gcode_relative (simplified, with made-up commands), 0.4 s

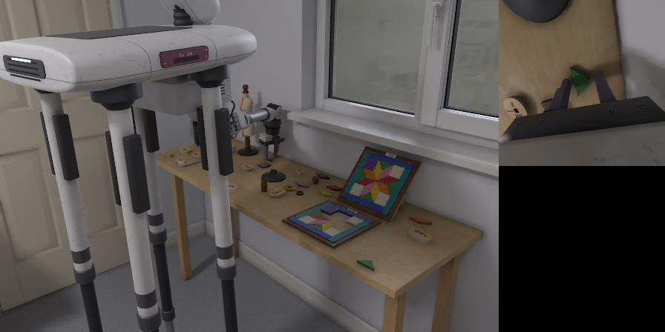R 885 293 18, 3 13 -99, 96 -27 0, 45. Base. Camera -643 -947 741, 69 62 -36, 66 -75 -4

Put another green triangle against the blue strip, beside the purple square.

G91 G1 X0.2 Y0.2 Z0.9 A0.0 B0.0 C0.0 S26.5
